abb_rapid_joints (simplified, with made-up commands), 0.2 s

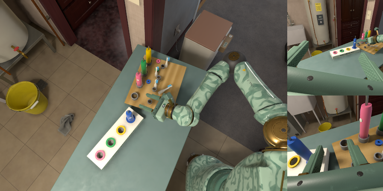R joints 69 71 -80 130 32 -95 -54, 534 -373 974, 84 -36 -40, -40 -91 -3, 51. L joints 15 62 24 136 -88 53 -42, 427 233 1208, 60 -79 -7, -78 -57 -28, 110. Torso joints 290. Base. Camera 487 -94 1781, 7 -35 -93, -99 -11 -3
T_ROB_R: MoveAbsJ [68.9,71.4,-80.3,130.0,31.5,-95.3,-54.4], v10, fine, tool0;
T_ROB_R: g_MoveTo 51.4;
T_ROB_L: MoveAbsJ [15.2,61.9,23.9,136.3,-88.4,53.2,-41.9], v10, fine, tool0;
T_ROB_L: g_MoveTo 110.0;
Set_torso [290.2];
Set_base [0.0,0.0,0.0];

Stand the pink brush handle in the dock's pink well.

T_ROB_R: MoveAbsJ [71.4,71.7,-76.8,126.1,44.0,-99.8,-54.6], v200, fine, tool0;
Set_base [-0.1,0.0,0.0];
